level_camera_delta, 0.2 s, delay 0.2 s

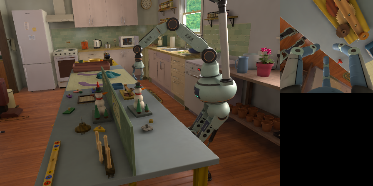R -23 418 1792, 0 100 -1, -50 1 86, 40, tips 0 -28 146, 24 14 146, -25 14 147. Base. Camera 554, -1 30 96, 100 5 0

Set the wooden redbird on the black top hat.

R502530608501469501501t500500500i500500500m500500500 B500500500
